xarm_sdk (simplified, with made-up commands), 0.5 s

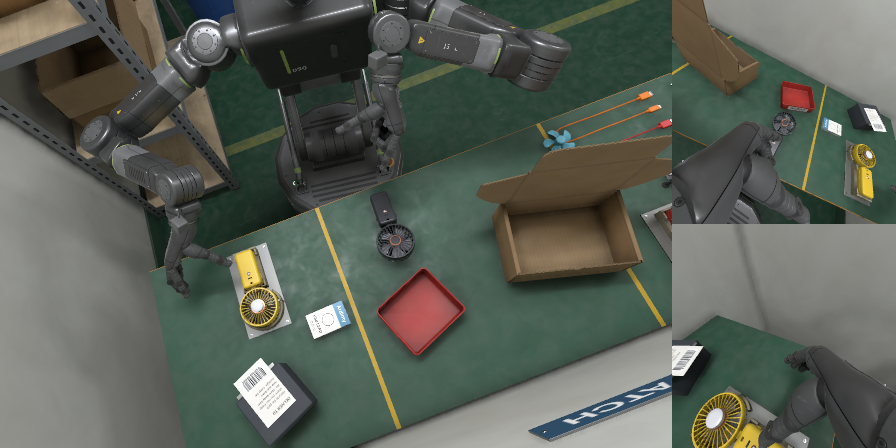R 567 -341 101, 52 33 -78, 34 -93 -17, 96, tips 15 -12 123, 21 106 124, 4 106 125, -13 107 122, -28 104 102. L 404 58 216, 27 -73 -63, -68 -60 41, 72, tips 15 12 123, 15 -106 124, 6 -44 75, -10 -40 66, -21 -39 60. Base. Camera 832 7 998, -34 -4 -94, 19 98 -11
right.set_servo_cartesian([566.8, -340.7, 101.1, -167.7, -36.5, 12.5])
right.set_gripper_position(850)
right.move_thumb(15.0, -12.0, 123.1)
right.move_index(21.1, 105.7, 124.2)
right.move_middle(4.0, 106.3, 125.3)
right.move_ring(-12.5, 106.7, 121.6)
right.move_little(-28.1, 104.4, 102.2)
left.set_servo_cartesian([403.6, 57.8, 216.3, 146.4, -41.4, -24.7])
left.set_gripper_position(637)
left.move_thumb(15.1, 12.3, 123.0)
left.move_index(15.4, -105.5, 123.8)
left.move_middle(6.0, -43.7, 74.7)
left.move_ring(-9.7, -39.7, 66.4)
left.move_little(-21.1, -38.9, 60.0)
base.move(0.0, 0.0, 0.0)

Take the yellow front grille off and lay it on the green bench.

right.set_servo_cartesian([603.0, -258.5, 104.3, -178.8, -35.3, 34.6])
left.set_servo_cartesian([403.2, 58.0, 216.2, 146.3, -41.4, -24.7])
left.set_gripper_position(633)
left.move_thumb(15.0, 11.9, 123.1)
left.move_index(15.6, -105.6, 124.2)
left.move_middle(6.0, -43.7, 74.6)
left.move_ring(-9.7, -39.7, 66.2)
left.move_little(-20.9, -39.0, 60.1)
